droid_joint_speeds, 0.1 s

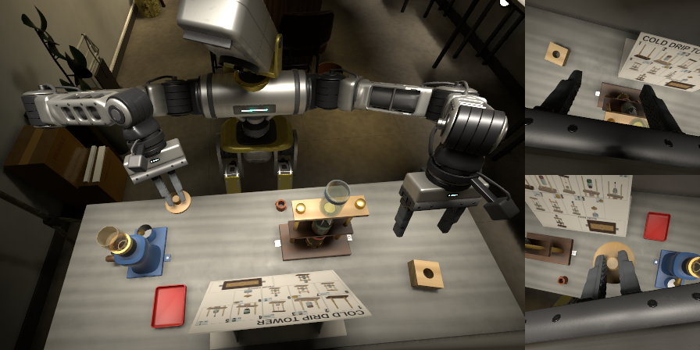R joints 127 63 -88 128 -76 85 -134, 375 -186 1183, 46 19 -87, 38 -92 0, 16. L joints 117 54 -81 89 -87 105 -143, 486 309 1224, 35 1 -94, 3 -100 0, 78. Torso joints 425. Base. Camera 642 6 1705, -52 1 -86, 5 100 -2

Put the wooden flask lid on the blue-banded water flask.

[-0.04, -0.82, 0.01, -0.44, 0.07, -0.23, -0.08, 1.00, 0.01, -0.01, 0.00, -0.01, 0.00, 0.01, 0.00, 0.29, -0.003, 0.000, 0.000, 0.00]
